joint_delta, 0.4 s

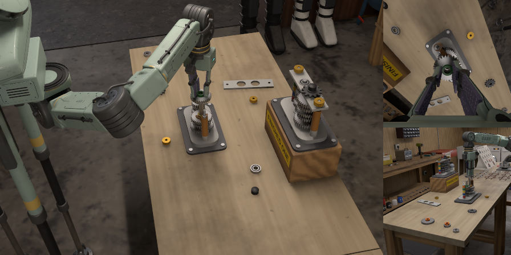R joints 60 113 -73 105 117 -99 -6, 665 -9 183, 0 0 -100, -84 54 0, 22. Torso joints 606. Base. Camera 459 -1108 1054, 11 73 -68, 98 -19 -4

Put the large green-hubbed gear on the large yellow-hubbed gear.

R502476477527473523508490 B500500500
